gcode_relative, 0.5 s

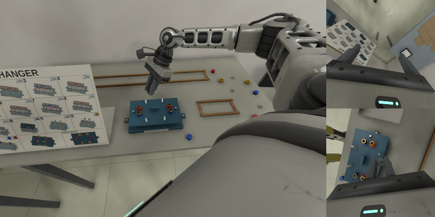R 459 -236 937, 2 47 -88, 100 -4 1, 21. L 411 368 1352, 0 0 -100, 0 100 0, 110. Base. Head -36 52. Camera 100 -44 1330, 50 -36 -79, -59 -81 0

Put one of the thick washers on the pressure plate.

T1 G91 G1 X-35.3 Y-30.8 Z-12.1 A0.0 B-0.4 C1.3 S0.0
